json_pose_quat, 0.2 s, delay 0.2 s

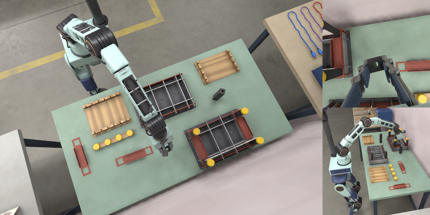R 728 206 1028, 37 6 -93, 14 -99 -1, 29. Base. Camera 723 160 2031, -20 10 -98, 38 92 2
{"arm": {"position": [0.728, 0.206, 1.028], "rotation": [0.017, -0.979, -0.068, -0.192], "gripper": 0.029}, "base": [0.000, 0.000, 0.000]}

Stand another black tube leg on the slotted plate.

{"arm": {"position": [0.655, 0.294, 1.064], "rotation": [0.013, -0.980, -0.042, -0.193], "gripper": 0.000}}
